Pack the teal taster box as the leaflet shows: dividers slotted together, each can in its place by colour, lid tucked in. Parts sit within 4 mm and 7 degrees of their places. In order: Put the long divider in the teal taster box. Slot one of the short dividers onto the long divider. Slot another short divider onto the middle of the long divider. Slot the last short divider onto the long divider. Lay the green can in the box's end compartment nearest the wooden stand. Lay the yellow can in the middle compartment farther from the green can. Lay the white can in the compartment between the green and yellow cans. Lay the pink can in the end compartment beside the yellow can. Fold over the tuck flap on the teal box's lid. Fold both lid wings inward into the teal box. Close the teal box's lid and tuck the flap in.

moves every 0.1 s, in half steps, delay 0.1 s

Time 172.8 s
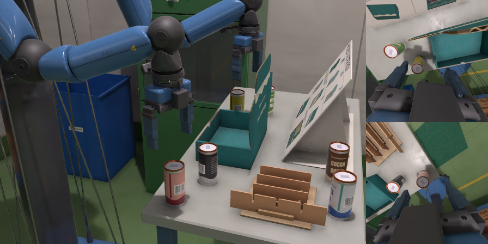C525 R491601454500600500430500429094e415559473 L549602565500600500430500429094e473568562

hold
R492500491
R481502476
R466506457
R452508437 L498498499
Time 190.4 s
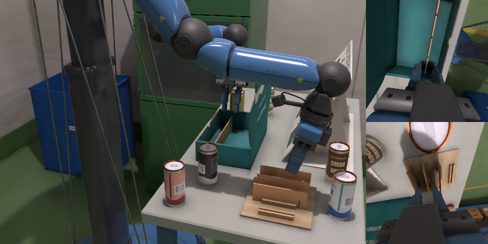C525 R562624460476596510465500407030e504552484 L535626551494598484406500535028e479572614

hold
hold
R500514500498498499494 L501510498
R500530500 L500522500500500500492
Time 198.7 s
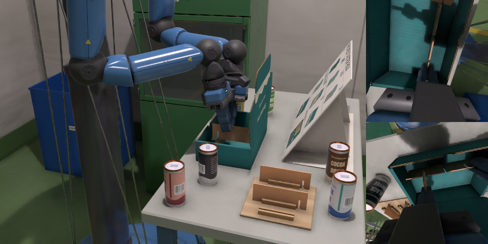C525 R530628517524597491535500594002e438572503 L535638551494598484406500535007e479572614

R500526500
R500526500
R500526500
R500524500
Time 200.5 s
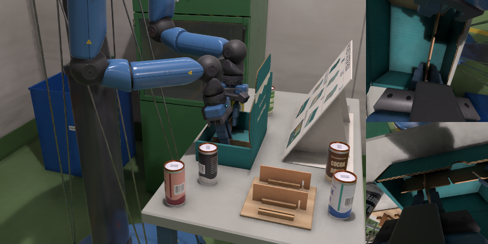C525 R530638517524597491535500594020e439572503 L535638551494598484406500535022e479572614

R498456499500502500510 L500458500
R493434496498506499500 L501434504500496500500
R489420490499510497500 L499420510502488501500
R486432474501522498500 L497430522504478501500
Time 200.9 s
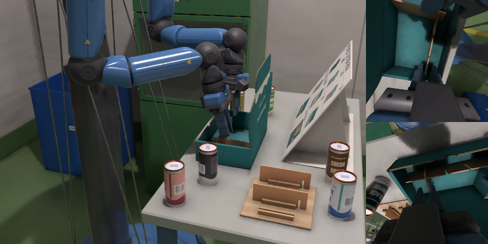C525 R529627516524596490538500592025e437572502 L535627552494598483405500532022e479572614

R485452457503534499500 L498450531504468501500
R490470450503538499500 L499466534504462501500
R494480449503538499500 L500476536505462504500
R496484450502538501500 L500484536505464504500
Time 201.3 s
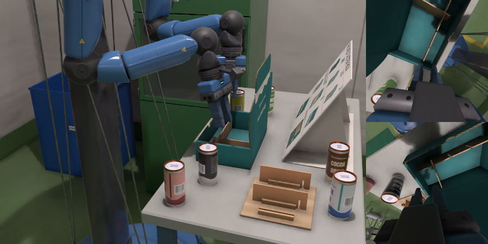C525 R526618508523596487556498582030e435572503 L535617557497599485401499512022e475572616

R496486450502538501500 L498486535506464502500
R498488451503538499500 L499486534504462501500
R498490451503538499500 L498488535504462501500
R500490451500536500500 L497490535506464502500
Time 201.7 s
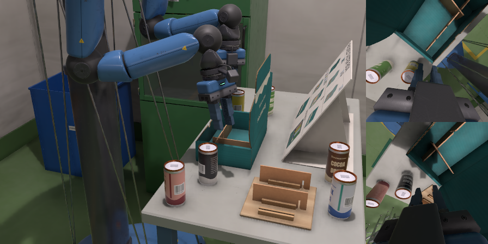C525 R526614496518597482580496560030e436572505 L535614566499599488402497480022e471571618

R500490451500536500500 L498488535506464502500
R501490454503538499500 L498490535504462501500
R502490456503538499500 L498490535504462501500
R504490459502538501500 L499490534506464502500
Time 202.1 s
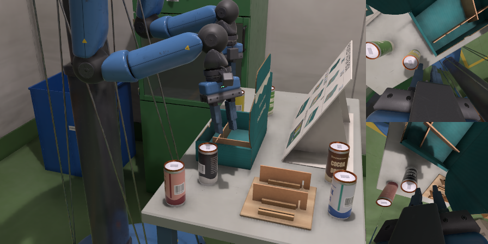C525 R526612486513597480594494535030e439572507 L534611574501600491412497453022e467570619

R505490460502538501500 L498490531505466504500
R510492463503538499500 L498492525504474501500
R515492467503536499500 L499496516502482501500
R520492473502536501500 L499498508
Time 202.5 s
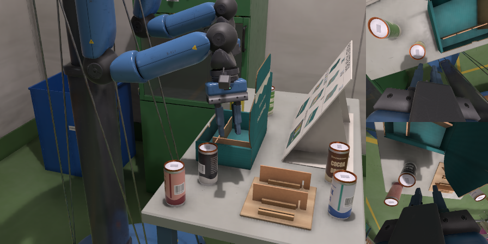C525 R527611477508597479600493506030e446573506 L534609580501600494425497434022e464569619

R525494477502538501500
R532494481502538501500
R533496484502538501500
R534496486503538499500
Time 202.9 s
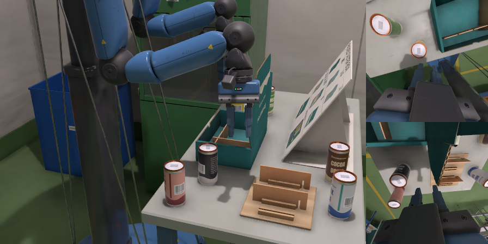C525 R532609473502598479598494481030e456573504 L534609581501600494426497432022e463569618

R536496489501536498500
R535498491500536500500
R534498493502538501500
R534500493502538501500
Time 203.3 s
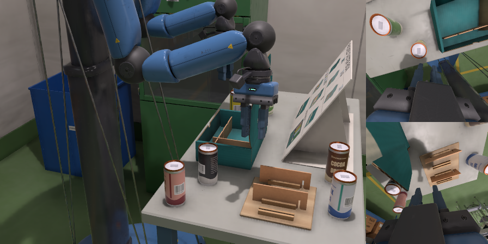C525 R541609470495598480587494451030e467571501 L534609581501600494426497433022e463569618

R532504492502538501500
R529506495502538501500
R527508496502536501500
R524512498502536501500
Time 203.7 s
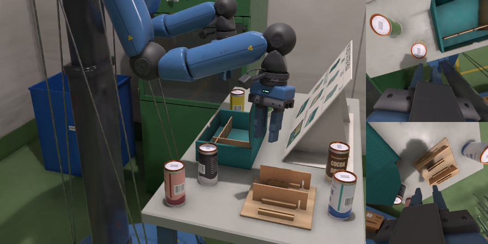C525 R548610469490598484569495428030e477568498 L534609581501600494426497433022e463569618

R523514501501538503500
R520514503501538503500
R520516503501536503500
R521516501501536503500
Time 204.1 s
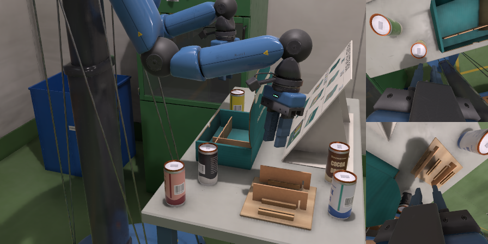C525 R552613469484598488549497413030e485565496 L534609581501600494426497433022e463569618

R521516501501538503500
R518516502501538503500
R518516502501536503500
R520516503501536503500
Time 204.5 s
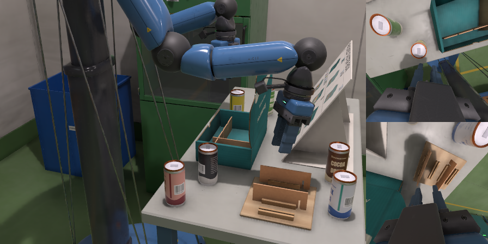C525 R557617469479598495518499402030e492562494 L534609581501600494426497433022e463569618

R520518503501538503500
R518518502501538503500
R518516502501538503500
R520514503501536503500
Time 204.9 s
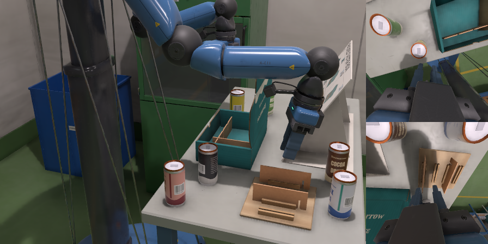C525 R562621470476597502490500401030e499557491 L534609581501600494426497433022e463569618

R518514502501534503500
R514512503499526502500
R510508501500518500500
hold
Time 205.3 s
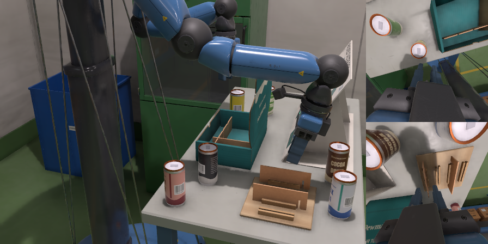C525 R565624470475597508469500405030e504553489 L534609581501600494426497433022e463569618

R502500501500502500500
hold
hold
R500514500500500500494
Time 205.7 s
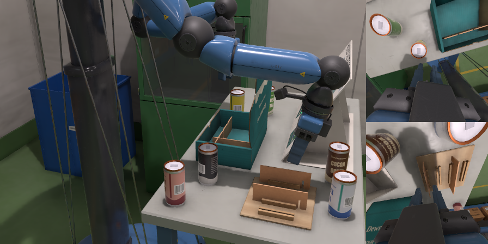C525 R566624470476597509465500406030e505552488 L534609581501600494426497433022e463569618

R500530500
R500540500501500498500
R501544498
R501538498
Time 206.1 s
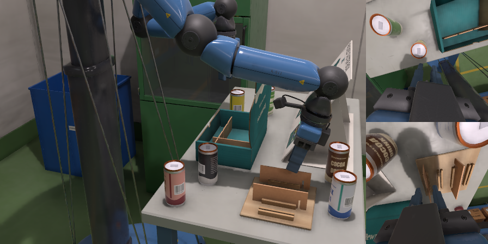C525 R566630470476597509465500406030e507551488 L534609581501600494426497433022e463569618

R500530500
R500516500
hold
R500500500
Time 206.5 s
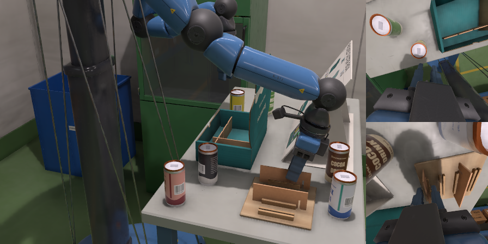C525 R566637470476597509465500406024e510547486 L534609581501600494426497433022e463569618

R499500502500500500476
hold
hold
hold
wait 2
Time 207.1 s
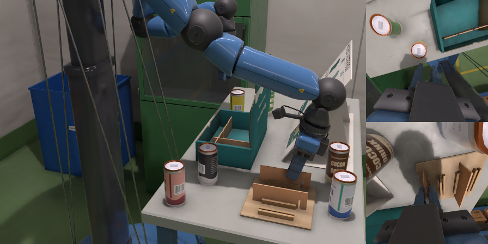C525 R566637470476597509465500406007e510547487 L534609581501600494426497433022e463569618

hold
hold
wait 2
R501478498
R501456498
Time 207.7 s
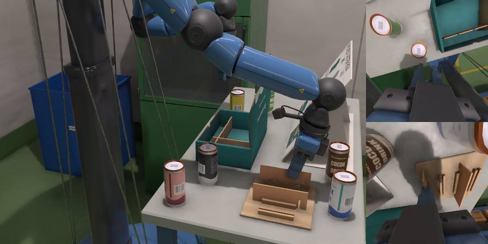C525 R566636470476597509465500406002e510547487 L534609581501600494426497433022e463569618

R492434497500494500500
R487420495498484499500
R479432493498474499500
R475454492498466499500
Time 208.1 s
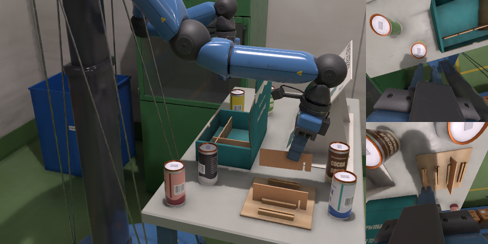C525 R564622469477597506473500404002e503554489 L534609581501600494426497433022e463569618

R474472489498462499500
R474480489497462497500
R472486488497462497500
R472488488496462499500
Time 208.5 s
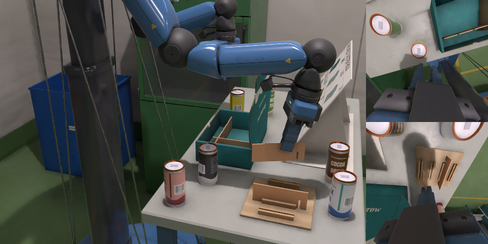C525 R559616467478598498500498400002e496559491 L534609581501600494426497433022e463569618

R474488489496464499500
R474490489499464497500
R474490491499462497500
R474490491496462499500
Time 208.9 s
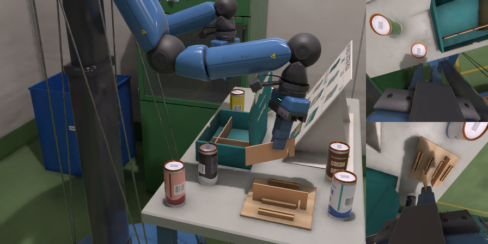C525 R553613464481598491528496404002e489563493 L534609581501600494426497433022e463569618

R473490493496462499500
R471490492498464499500
R470490496498464499500
R469490498497462501500
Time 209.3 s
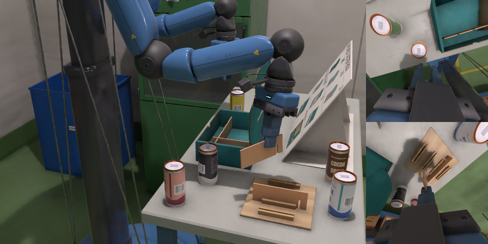C525 R547611463486598484554494416002e481567496 L534609581501600494426497433022e463569618

R470492502497462501500
R468494506497462501500
R467496510497462501500
R468498512497464501500
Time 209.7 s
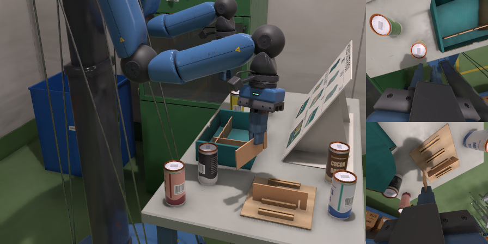C525 R540609463491597479576493436002e472570499 L534609581501600494426497433022e463569618

R470500515497464501500
R469500517497462501500
R471500522497462501500
R474502525497464501500
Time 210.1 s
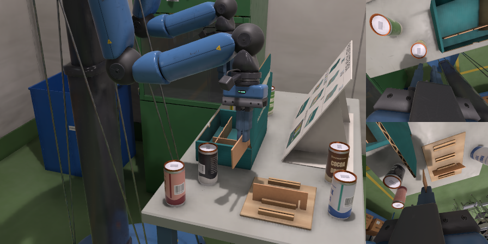C525 R533609467497597475592493460002e461572502 L534609581501600494426497433022e463569618

R479502531497464501500
R481502536499462502500
R484502539499462502500
R486502542499464502500
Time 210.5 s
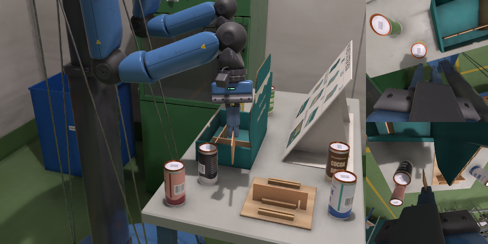C525 R528610474503596474599493488002e452573505 L534609581501600494426497433022e463569618

R485504544499464502500
R486504546499462502500
R488504549499462502500
R487506550499462502500
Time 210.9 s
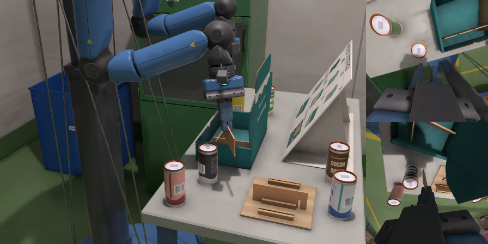C525 R525610484509596474598495517002e443573506 L534609581501600494426497433022e463569618

R486506552499462502500
R488506553501464503500
R491508556501464503500
R495508558499462502500
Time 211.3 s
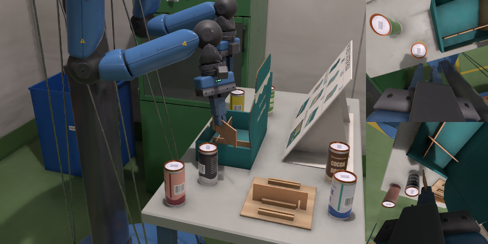C525 R523612496514596477590497544002e437572505 L534609581501600494426497433022e463569618

R499510559499462502500
R504510561501462503500
R509510560501464503500
R515510562499464502500
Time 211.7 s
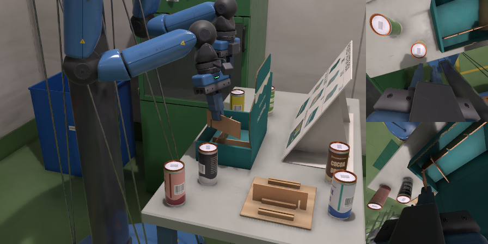C525 R522614507518596481576499565002e435572502 L534609581501600494426497433022e463569618

R521512562500462500500
R529514558500462500500
R536518557500464500500
R537518553500466500500
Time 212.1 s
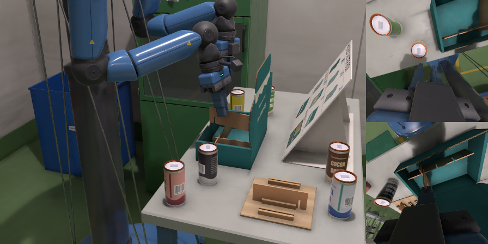C525 R528617522523596487552500586002e440572502 L534609581501600494426497433022e463569618

R531514540500472500500
R523510527502482501500
R511506512502492501500
R503500503500498500500
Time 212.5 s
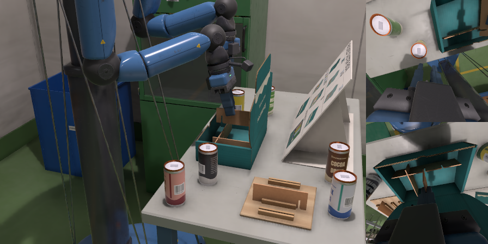C525 R534620530524597491535500594002e446573504 L534609581501600494426497433022e463569618

hold
hold
R501506496
R504514495
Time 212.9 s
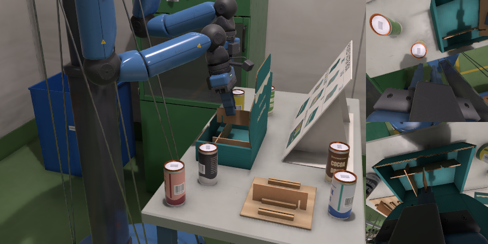C525 R534620530524597491535500594002e447573504 L534609581501600494426497433022e463569618

R503522497
R501524498
R498526499
R498526499
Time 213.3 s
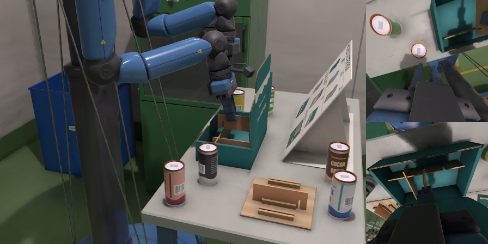C525 R535625529524597491535500594002e447573504 L534609581501600494426497433022e463569618

R500528500
R500526500
R500526500
R500526500
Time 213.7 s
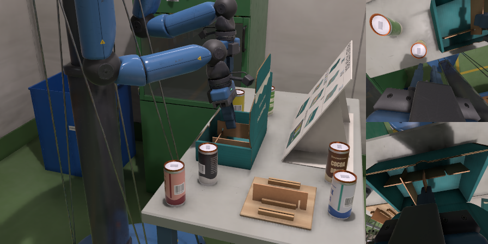C525 R534631529524597491535500594002e446573504 L534609581501600494426497433022e463569618

R500526500
R500524500
R500520500
R500514500500498500518
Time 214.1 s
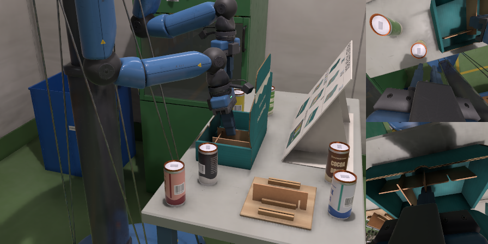C525 R534637529524597491535500594002e447573504 L534609581501600494426497433022e463569618

R500506500
R500502500500500500500
hold
hold
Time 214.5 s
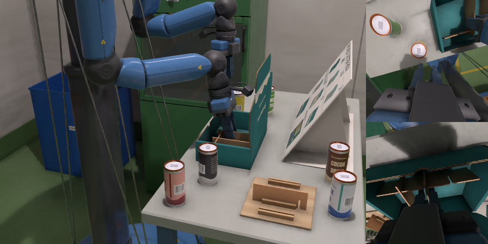C525 R535638529524597491535500594020e447573504 L534609581501600494426497433022e463569618

hold
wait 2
R500478500
R498454499500502500510
R492432493500506500500
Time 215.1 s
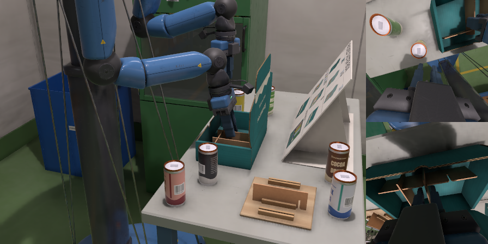C525 R535637529524597491535500594020e447573504 L534609581501600494426497433022e463569618

R487420483501510498500
R481432464503522499500
R478452446503534499500
R482468435503538499500
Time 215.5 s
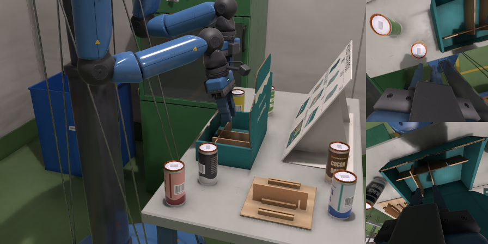C525 R531620524524596489546498589030e443573503 L534609581501600494426497433022e463569618

R485478433504538499500
R487484434504538499500
R489488435502538501500
R490488435502538501500
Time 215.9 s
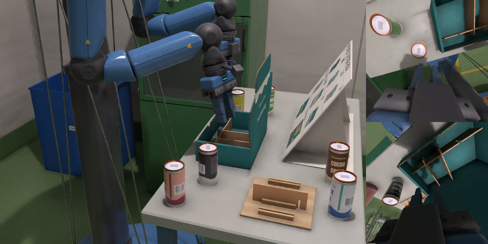C525 R528616509521597486570495571030e438572503 L534609581501600494426497433022e463569618

R492490436502538501500
R492490438502538501500
R494490439503538499500
R495492441502538501500
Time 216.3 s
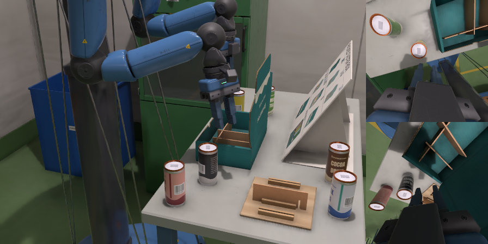C525 R526614497517597483586494551030e438572505 L534609581501600494426497433022e463569618

R496492444502536501500
R499492447502536501500
R502494452502538501500
R507494456502538501500
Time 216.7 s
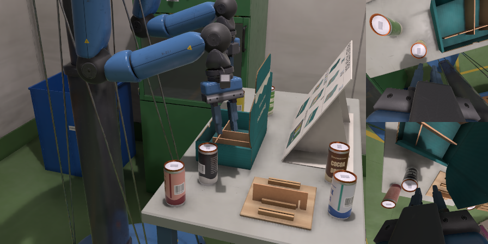C525 R526612483511598481597493522030e442573507 L534609581501600494426497433022e463569618

R514494460502538501500
R519494464499538502500
R524494468499538502500
R526496473502538501500
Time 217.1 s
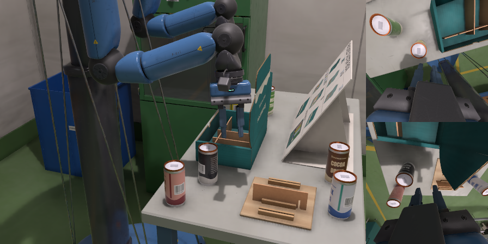C525 R528611475505598480600494496030e450573505 L534609581501600494426497433022e463569618

R527498476502538501500
R529498478501536503500
R528498480501536503500
R528498480501538503500
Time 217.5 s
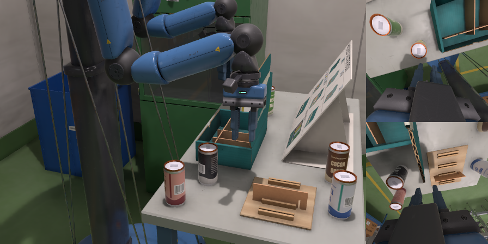C525 R535610469498598481593496464030e461572502 L534609581501600494426497433022e463569618

R526500479501538503500
R525502481499536502500
R525504483499536502500
R523506483499538502500
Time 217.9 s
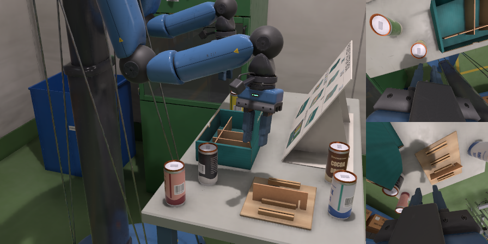C525 R541611465490598483579497439030e471570499 L534609581501600494426497433022e463569618

R520508484501538503500
R520510484501538503500
R520512484499538502500
R520514486499536502500
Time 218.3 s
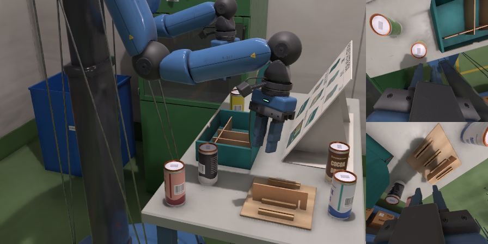C525 R546613461484598487558499419030e479567495 L534609581501600494426497433022e463569618

R518514485499536502500
R516514484499538502500
R516514484500538500500
R518514485500538500500
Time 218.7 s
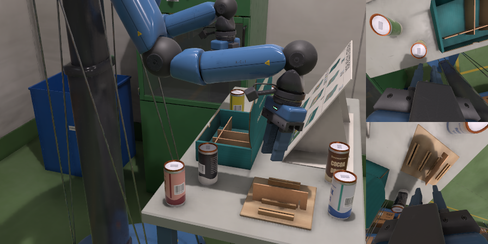C525 R550616458479598492533499405030e486564491 L534609581501600494426497433022e463569618

R516514484499538502500
R516514484501536503500
R516514484501536503500
R514514484499538502500
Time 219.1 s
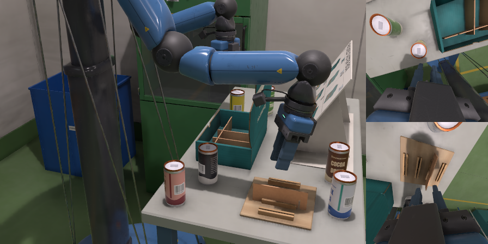C525 R553619454477597499505500400030e493560487 L534609581501600494426497433022e463569618

R514516484499538502500
R516516484499536502500
R515514486499534502500
R510510489500526500500
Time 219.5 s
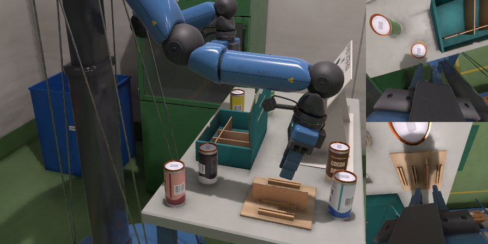C525 R557623451475597505476499403030e499555482 L534609581501600494426497433022e463569618

R507506492500518500500
R504502495500510500500
hold
hold
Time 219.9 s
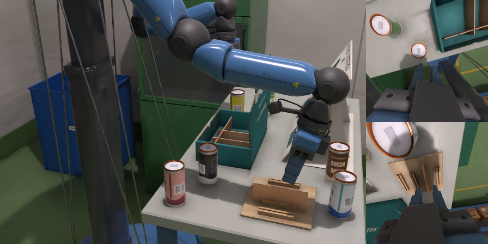C525 R558624449476597509465499406030e502552479 L534609581501600494426497433022e463569618

R499500502
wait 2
R502514501502500501494
R501530503
R502540501
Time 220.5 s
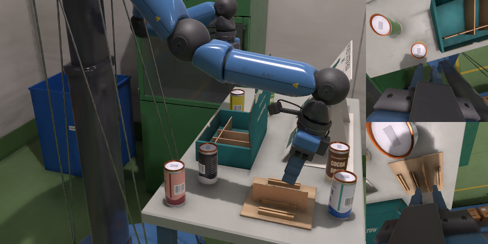C525 R558626450475597509465500406030e503551479 L534609581501600494426497433022e463569618

R502544501
R500540500
R500530500
R500514500
